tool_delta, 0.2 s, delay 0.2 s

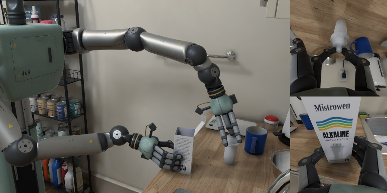R 120 506 827, 94 21 -27, -28 0 -96, 62, tips 0 -41 145, 23 38 147, 0 38 147, -23 38 147. L 320 422 853, 41 90 -16, 31 3 95, 10, tips 0 16 145, 23 -94 137, 0 -12 146, -23 -92 138. Camera 558, 0 32 95, 100 0 0

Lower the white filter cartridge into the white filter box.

R500500500500500500485t500505500i500498499m500498499r500498499 L488499476500500500490t500492498i500504503m500512495r500505503
